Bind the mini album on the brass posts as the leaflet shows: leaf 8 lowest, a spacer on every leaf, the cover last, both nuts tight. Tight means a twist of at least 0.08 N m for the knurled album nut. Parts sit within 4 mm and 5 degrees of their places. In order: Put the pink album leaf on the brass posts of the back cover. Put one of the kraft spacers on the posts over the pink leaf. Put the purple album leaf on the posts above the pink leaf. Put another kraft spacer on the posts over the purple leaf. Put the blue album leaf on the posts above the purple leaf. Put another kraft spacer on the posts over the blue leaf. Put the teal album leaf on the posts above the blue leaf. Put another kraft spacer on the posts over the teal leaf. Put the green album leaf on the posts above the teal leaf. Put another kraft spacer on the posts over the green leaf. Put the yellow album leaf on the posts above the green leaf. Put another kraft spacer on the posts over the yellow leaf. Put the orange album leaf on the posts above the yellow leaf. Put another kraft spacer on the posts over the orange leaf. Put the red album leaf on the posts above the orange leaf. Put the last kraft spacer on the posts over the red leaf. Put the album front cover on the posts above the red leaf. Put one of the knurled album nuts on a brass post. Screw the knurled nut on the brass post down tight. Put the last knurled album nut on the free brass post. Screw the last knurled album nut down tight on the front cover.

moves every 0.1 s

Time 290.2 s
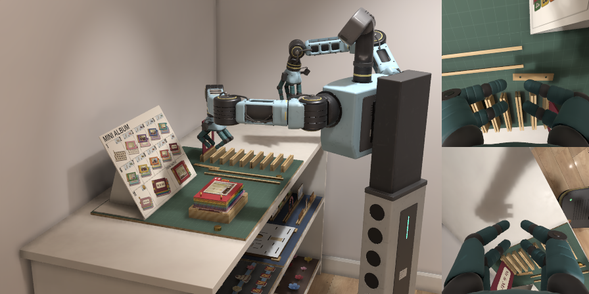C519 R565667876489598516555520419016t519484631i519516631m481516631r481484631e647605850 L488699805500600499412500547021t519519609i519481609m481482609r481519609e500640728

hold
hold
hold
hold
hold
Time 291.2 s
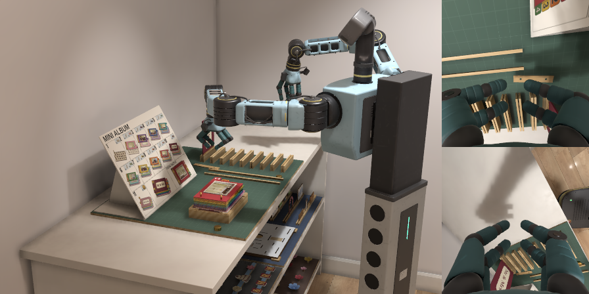C519 R564666875489598517555520419016t519484631i519516631m481516631r481484631e646606850 L488699804500600500412500547021t519519609i519481609m481482609r481519609e500640728

R501490499 L493502508
R501481499 L485505516
R501477500 L477509526
R501480500 L474512529
L480515523
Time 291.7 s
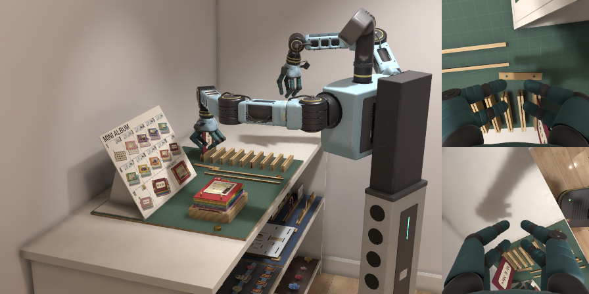C519 R564659875489598517555520419016t519484631i519516631m481516631r481484631e646604849 L480702813502600499412502547021t519519609i519481609m481482609r481519609e504641738

R501494499 L489517513
L497513504
hold
L500501499
hold
L501499499500500501500
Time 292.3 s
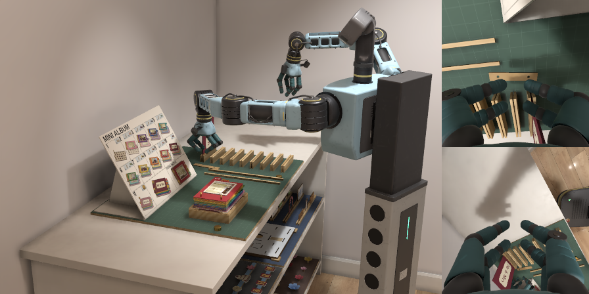C519 R564658875489598517555520419016t519484631i519516631m481516631r481484631e646604849 L478706815501600500412501547021t519519609i519481609m481482609r481519609e507644744

hold
L501499499
hold
hold
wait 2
L501510498
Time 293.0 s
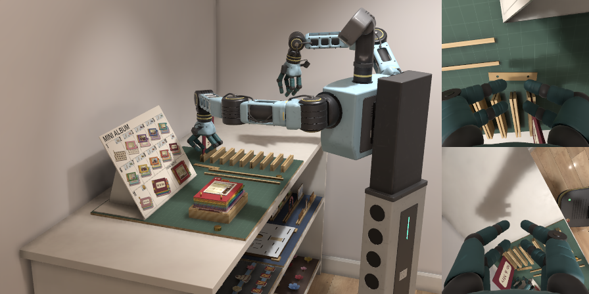C519 R564659875489598517555520419016t519484631i519516631m481516631r481484631e646604849 L478706815500600500412500547021t519519609i519481609m481482609r481519609e507644744

L501521498500499500500
L500532498
L500535499
L501530499
L501523499
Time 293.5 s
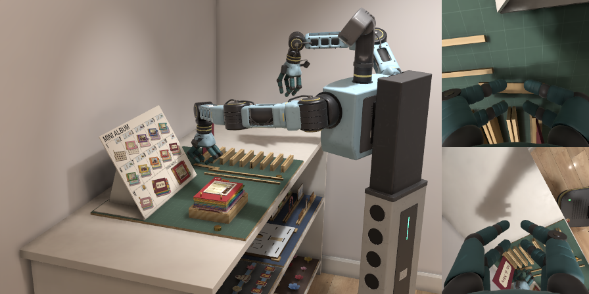C519 R564659875489598517555520419016t519484631i519516631m481516631r481484631e646604849 L478719815500600499411501546021t519519609i519481609m481482609r481519609e509649746

L501515499
L501509499
L501505498
hold
hold
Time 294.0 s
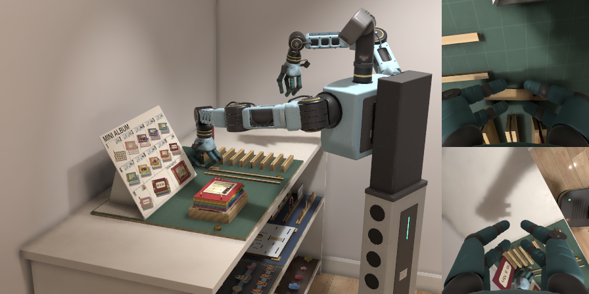C519 R565659875489598517555520419016t519484631i519516631m481516631r481484631e646603849 L478722815500600500411500546021t519519609i519481609m481482609r481519609e510651747

hold
Lr500499500
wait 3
L498499494500502500500i500501500
L496498490500505500500
L496492489500510500500
L499486493500515500500
